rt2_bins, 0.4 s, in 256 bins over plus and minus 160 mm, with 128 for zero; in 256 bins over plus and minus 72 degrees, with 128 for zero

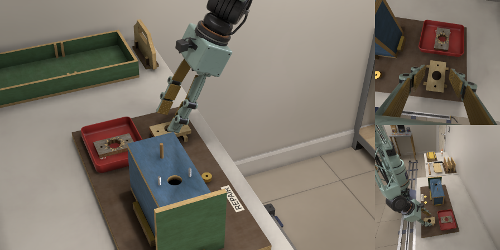R 396 -693 90, 47 0 -89, 0 -100 0, 74. Camera 834 547 1094, -29 -73 -62, -93 37 0

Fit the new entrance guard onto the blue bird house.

0 129 129 111 128 128 128 148
